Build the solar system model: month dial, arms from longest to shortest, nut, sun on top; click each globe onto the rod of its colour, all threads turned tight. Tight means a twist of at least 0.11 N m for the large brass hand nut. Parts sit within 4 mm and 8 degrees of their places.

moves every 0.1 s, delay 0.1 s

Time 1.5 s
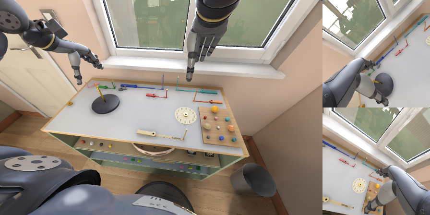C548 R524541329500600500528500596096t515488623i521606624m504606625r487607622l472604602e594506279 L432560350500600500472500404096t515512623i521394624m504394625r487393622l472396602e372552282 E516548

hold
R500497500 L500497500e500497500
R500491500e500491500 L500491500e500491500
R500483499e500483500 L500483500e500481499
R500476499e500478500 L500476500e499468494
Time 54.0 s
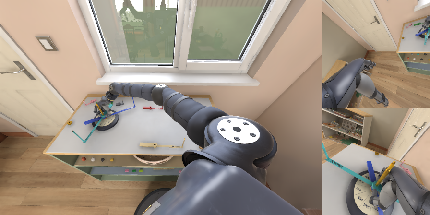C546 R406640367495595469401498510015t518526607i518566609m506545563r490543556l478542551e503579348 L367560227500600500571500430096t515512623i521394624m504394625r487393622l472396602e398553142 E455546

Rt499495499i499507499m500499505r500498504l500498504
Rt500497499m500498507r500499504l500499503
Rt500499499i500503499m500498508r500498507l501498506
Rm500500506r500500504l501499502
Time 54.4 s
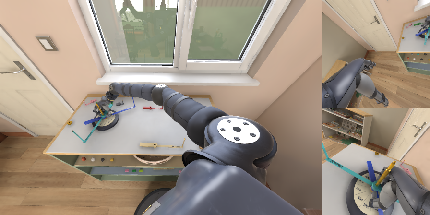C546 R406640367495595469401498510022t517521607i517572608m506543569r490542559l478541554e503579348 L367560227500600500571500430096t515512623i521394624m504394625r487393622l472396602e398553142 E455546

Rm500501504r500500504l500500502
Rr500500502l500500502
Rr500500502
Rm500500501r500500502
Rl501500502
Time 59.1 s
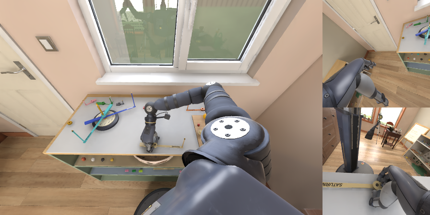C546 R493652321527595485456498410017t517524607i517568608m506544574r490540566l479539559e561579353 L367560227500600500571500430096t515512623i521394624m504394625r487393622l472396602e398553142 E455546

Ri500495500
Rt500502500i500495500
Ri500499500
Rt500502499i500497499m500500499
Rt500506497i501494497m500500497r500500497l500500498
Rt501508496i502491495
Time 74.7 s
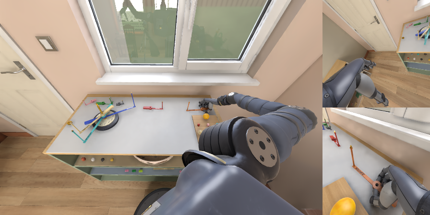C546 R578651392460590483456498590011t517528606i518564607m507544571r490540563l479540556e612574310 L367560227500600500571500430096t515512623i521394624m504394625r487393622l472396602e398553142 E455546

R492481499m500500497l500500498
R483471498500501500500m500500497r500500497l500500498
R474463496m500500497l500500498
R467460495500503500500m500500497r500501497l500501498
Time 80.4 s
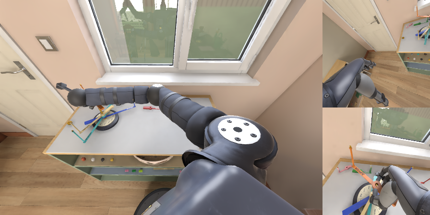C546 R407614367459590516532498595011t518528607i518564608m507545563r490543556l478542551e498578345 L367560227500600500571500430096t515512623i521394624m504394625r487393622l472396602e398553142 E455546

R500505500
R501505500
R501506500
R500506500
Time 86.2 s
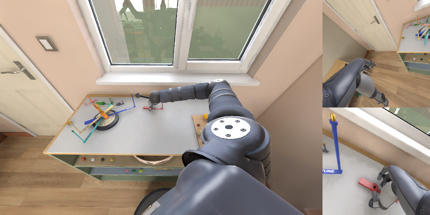C546 R481646395479598503504498600022t517521607i517573607m507543574r490540566l478539559e566575352 L367560227500600500571500430096t515512623i521394624m504394625r487393622l472396602e398553142 E455546

R500511500
R500513500
R500511500
R500506500
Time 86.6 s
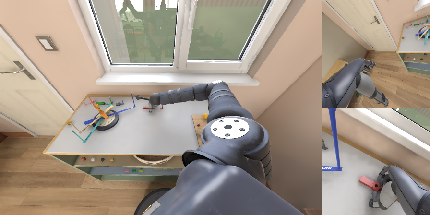C546 R481650395479598503504498600022t517521607i517573607m507543574r490540566l478539559e565577352 L367560227500600500571500430096t515512623i521394624m504394625r487393622l472396602e398553142 E455546

hold
hold
Rt500504500i500496500
Rt500505500i500495500
hold
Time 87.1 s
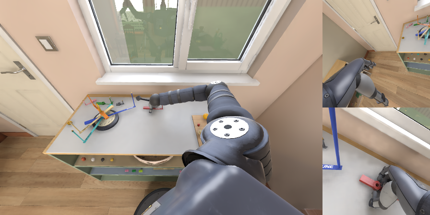C546 R481651395479598503504498600018t517524607i517569607m507543574r490540566l478539559e565578352 L367560227500600500571500430096t515512623i521394624m504394625r487393622l472396602e398553142 E455546

Ri500495501
Rt500502500i500495501
Ri501495500
Rt500499499i500499499
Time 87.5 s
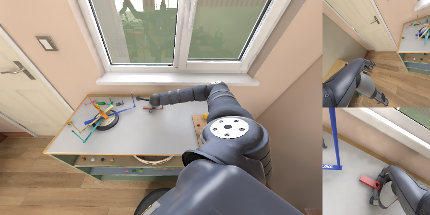C546 R481651395479598503504498600013t517526607i517565609m507543574r490540566l478539559e565578352 L367560227500600500571500430096t515512623i521394624m504394625r487393622l472396602e398553142 E455546

Rt501502499i501496498m500500499r500500499
Rt501506497i501493496m500500497r500500497l500500498
Rt501509497i502492496l501500497
R500499499m500500497r500500497
R500493493t500509497i502490496m500500497r500500497l501501498
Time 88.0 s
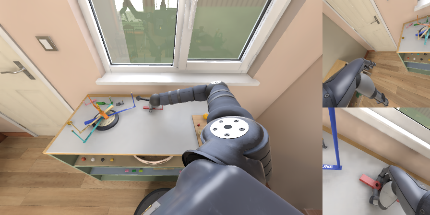C546 R481651395479598503504498600011t518527606i518564607m507543572r490540564l479539557e565577352 L367560227500600500571500430096t515512623i521394624m504394625r487393622l472396602e398553142 E455546

R500486486m500500497l500500498
R500482472m500500497r500500497l500500498e506491500
R497481459m500500497r500500497l500500498
R487477458
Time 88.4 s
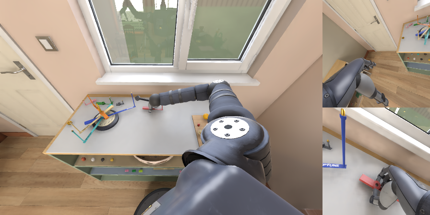C546 R481646386479598503504498600011t518528607i518564608m507544568r491540560l479540554e568575352 L367560227500600500571500430096t515512623i521394624m504394625r487393622l472396602e398553142 E455546

R475474465m500500497r499501498l500501498
R464472476
R458472486
R455471493m500501498r500501498l500501499e457499510
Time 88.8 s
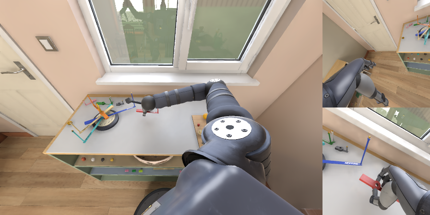C546 R472636374479598503504498600011t518528607i518564608m507544565r490540558l479541552e561576354 L367560227500600500571500430096t515512623i521394624m504394625r487393622l472396602e398553142 E455546

R454471497
R454472500
R454473502r500502499l500500499
R453474502
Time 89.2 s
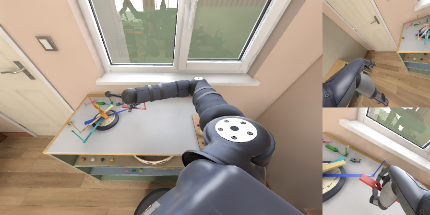C546 R452624372479598503504498600011t518528607i518564608m507545563r490541556l478542551e542576357 L367560227500600500571500430096t515512623i521394624m504394625r487393622l472396602e398553142 E455546

R452475501500499500500
R451477500e452488495
R451480499
R453485497
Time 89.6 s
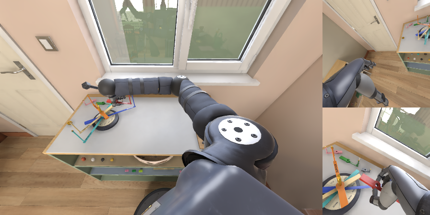C546 R431613372479598502503499600011t518528607i518564608m507545563r490543556l478542551e521572356 L367560227500600500571500430096t515512623i521394624m504394625r487393622l472396602e398553142 E455546

R458491495
R469497495
R481501495
R491501497
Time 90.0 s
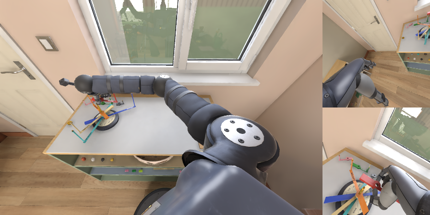C546 R414609371480598502503499600011t518528607i518564608m507545563r490543556l478542551e504570351 L367560227500600500571500430096t515512623i521394624m504394625r487393622l472396602e398553142 E455546

hold
hold
hold
R499500500
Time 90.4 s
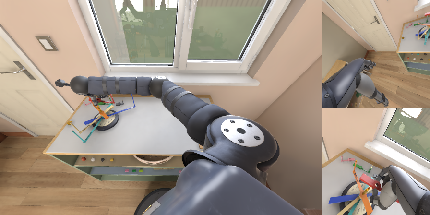C546 R411609370479598502503498600011t518528607i518564608m507545563r490543556l478542551e501570349 L367560227500600500571500430096t515512623i521394624m504394625r487393622l472396602e398553142 E455546

R497500498500499500500
R496500497500498500500
R496500497500498500500
R496500497500498500500
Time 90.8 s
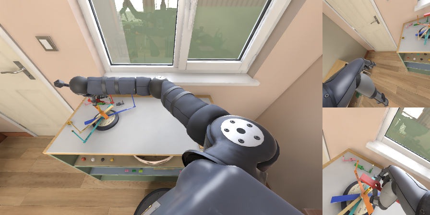C546 R410609369479598502501498600011t518528607i518564608m507545563r490543556l478542551e501570349 L367560227500600500571500430096t515512623i521394624m504394625r487393622l472396602e398553142 E455546

R495500497500498500500
R495500497500498500500
R495500497500498500500
R497502498
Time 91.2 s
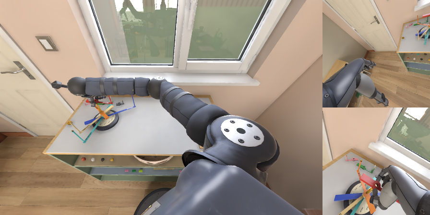C546 R408610368479598501498498600011t518528607i518564608m507545563r490543556l478542551e499570348 L367560227500600500571500430096t515512623i521394624m504394625r487393622l472396602e398553142 E455546

R499504499
R500505499
R500505500
R500506500
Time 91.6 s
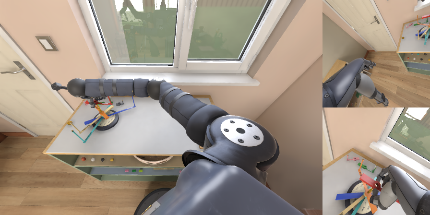C546 R407611367479598501498498600011t518528607i518564608m507545563r490543556l478542551e498571348 L367560227500600500571500430096t515512623i521394624m504394625r487393622l472396602e398553142 E455546

R500506500
R501505500
R501505500e501499501
R500505500
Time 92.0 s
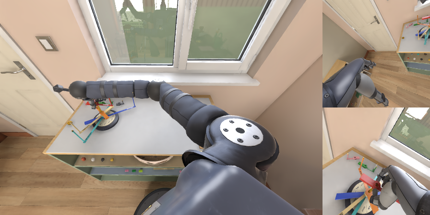C546 R407614367479598501498498600011t518528607i518564608m507545563r490543556l478542551e499572347 L367560227500600500571500430096t515512623i521394624m504394625r487393622l472396602e398553142 E455546

R500505500
R500506500
R500506500
R500505500
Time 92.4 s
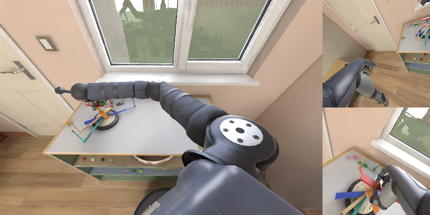C546 R407616367479598501498498600011t518528607i518564608m507545563r490543556l478542551e499572347 L367560227500600500571500430096t515512623i521394624m504394625r487393622l472396602e399552141 E455546

R501505500
R500504500
R500503500
hold
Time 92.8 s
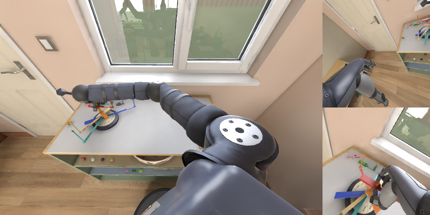C546 R407618367479598501498498600011t517528607i518564608m507545563r490543556l478542551e499574347 L367560227500600500571500430096t515512623i521394624m504394625r487393622l472396602e398552141 E455546

hold
R500509500
R500519500
R500524500
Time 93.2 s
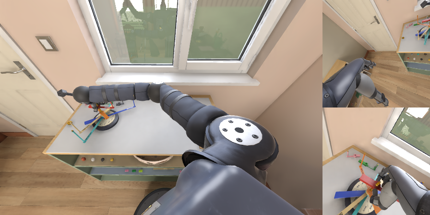C546 R407621367479598501498498600011t517528607i518564608m507545563r490543556l478542551e499574347 L367560227500600500571500430096t515512623i521394624m504394625r487393622l472396602e398552142 E455546

R500521500
R500516500
R500511500t501506497i501492497
R500506500t500502499i500497499
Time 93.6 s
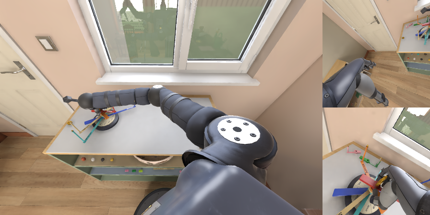C546 R407630367479598501498498600011t517528607i518564608m507545563r490543556l478542551e499579346 L367560227500600500571500430096t515512623i521394624m504394625r487393622l472396602e398552141 E455546

Rt500499500i500501500
Rt499497500i500502500
Rt499496500i500503500
Rt499495500i500504500
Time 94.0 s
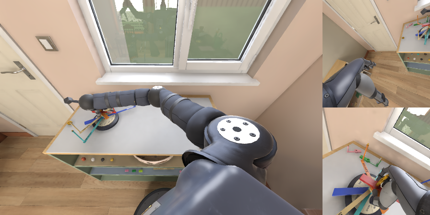C546 R407630367479598501498498600014t517526607i518566608m507545563r490543556l478542551e499580345 L367560227500600500571500430096t515512623i521394624m504394625r487393622l472396602e398552141 E455546

Rt499495500i499507500m500499505r500498504l500499504
Ri499505499m500498507r500499504l500499503
Rm500499509r500498507l501498505
Rl500500503
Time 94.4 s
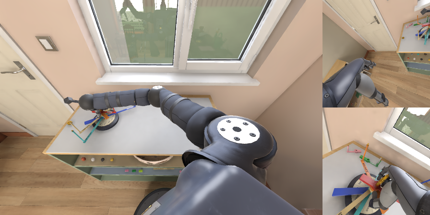C546 R407630367479598501498498600022t516521607i517572608m507543568r490542559l478540554e499580345 L367560227500600500571500430096t515512623i521394624m504394625r487393622l472396602e399552141 E455546

Rt501501500m500501504r500500504l500500503
Rr500500502l500500503
Rr500500502l501500502
hold
Rr500500502l501500501
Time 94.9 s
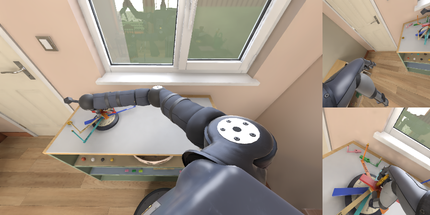C546 R407630367479598501498498600022t517521607i517573607m507544574r490541565l479540558e499580345 L367560227500600500571500430096t515512623i521394624m504394625r487393622l472396602e398552141 E455546

R500498500
R500490500l500499501
R500478500e500487504
R500463500e500479506
R500451500
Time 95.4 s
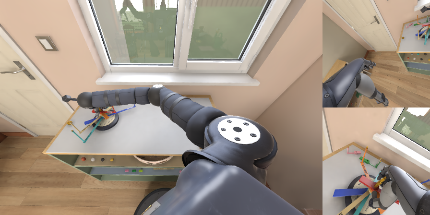C546 R407626367479598501498498600022t517522607i517573607m507544574r490541566l479539560e499577346 L367560227500600500571500430096t515512623i521394624m504394625r487393622l472396602e398553142 E455546

R500445500
R501444500
R501445500e496472502
R500449500e496471501 Le500500500
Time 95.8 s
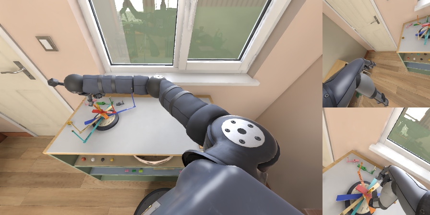C546 R407600367479598501498498600022t517522607i517573607m507544574r490541566l479539560e498564349 L367560227500600500571500430096t515512623i521394624m504394625r487393622l472396602e398554142 E455546

R500460500
R500473500
R500486500
hold
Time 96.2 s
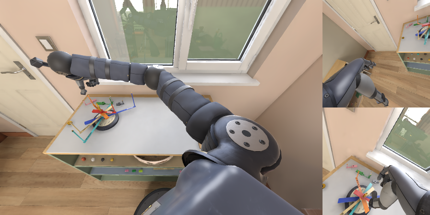C546 R407586367479598501498498600022t517522607i517573607m507544574r490541566l479539560e497557348 L367560227500600500571500430096t515512623i521394624m504394625r487393622l472396602e398553142 E455546

hold
hold
L500499500
R500495500e500495500 L500495500e500495500
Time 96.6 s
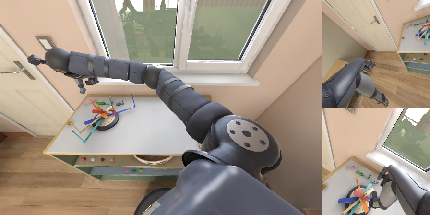C546 R407585367479598501498498600022t517522607i517573607m507544574r490541566l479539560e497557348 L367560227500600500571500430096t515512623i521394624m504394625r487393622l472396602e399552141 E455546

R500489500e500488500 L501489500e499491501
R500486500e500485500 L501486500e499488501
R501490500e500489500 L500489500e500490500
R501495500 Le500496500
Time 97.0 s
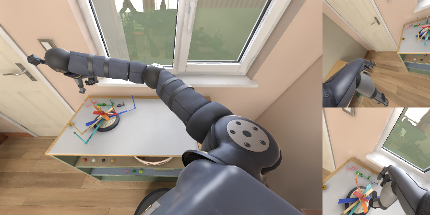C546 R407584367479598501498498600022t517522607i517573607m507544574r490541566l479539560e496557348 L367560226500600500571500430096t515512623i521394624m504394625r487393622l472396602e398553142 E455546

hold
hold
hold
hold
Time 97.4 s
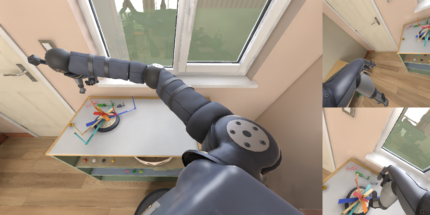C546 R407585367479598501498498600022t517522607i517573607m507544574r490541566l479539560e497557348 L367560227500600500571500430096t515512623i521394624m504394625r487393622l472396602e398553142 E455546

B500500502
R500500500 B500500509
B500500521
R499500499 L500500499 B500500534
L500500497 B500500545
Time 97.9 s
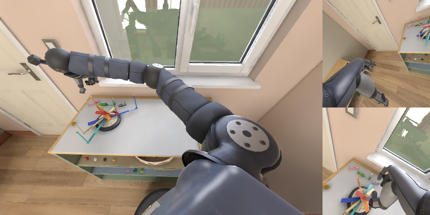C546 R407585367479598501498498600022t517522607i517573607m507544574r490541566l479539560e494557348 L367560226500600500571500430096t515512623i521394624m504394625r487393622l472396602e399553139 E455546

R498499497 B500500555
B500500563
B500500570
B500500574
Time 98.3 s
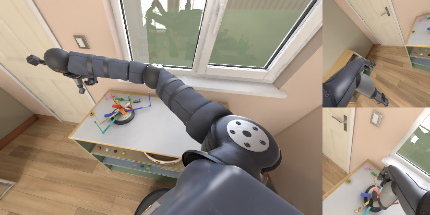C546 R407585367479598501498498600022t517522607i517573607m507544574r490541566l479539560e496557348 L367560226500600500571500430096t515512623i521394624m504394625r487393622l472396602e397555143 E455546

L501500499 B500500577
R500500499 L500500499 B500500577
B500500576
R500500500 B500500572
